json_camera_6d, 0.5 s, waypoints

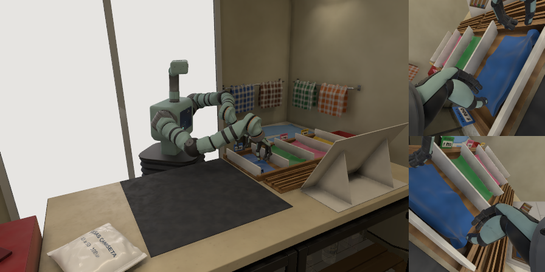R 274 107 1307, -9 97 24, 90 -3 44, 19, tips 12 24 105, 18 55 105, 3 54 105. L 196 61 1464, -10 95 29, -99 -6 -15, 18, tips 13 -24 105, 18 -55 105, 4 -54 106. Base. Camera 589, -5 -95 -31
{"right": {"position": [0.274, 0.107, 1.307], "rotation": [-0.431, -0.255, 0.866, 0.898, -0.031, 0.438], "gripper": 0.019, "thumb": [0.012, 0.024, 0.105], "index": [0.018, 0.055, 0.105], "middle": [0.003, 0.054, 0.105]}, "left": {"position": [0.196, 0.061, 1.464], "rotation": [0.128, 0.302, -0.945, -0.987, -0.058, -0.153], "gripper": 0.018, "thumb": [0.013, -0.024, 0.105], "index": [0.018, -0.055, 0.105], "middle": [0.004, -0.054, 0.106]}, "base": [0.000, 0.000, 0.000]}

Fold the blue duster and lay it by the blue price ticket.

{"right": {"position": [0.284, 0.055, 1.297], "rotation": [-0.431, -0.257, 0.865, 0.902, -0.104, 0.419], "gripper": 0.018, "thumb": [0.012, 0.023, 0.105], "index": [0.018, 0.055, 0.105], "middle": [0.003, 0.055, 0.105]}, "left": {"position": [0.206, 0.009, 1.455], "rotation": [0.127, 0.297, -0.946, -0.992, 0.017, -0.128], "gripper": 0.018, "thumb": [0.013, -0.024, 0.104], "index": [0.017, -0.055, 0.105], "middle": [0.004, -0.054, 0.106]}, "base": [0.000, 0.000, 0.000]}
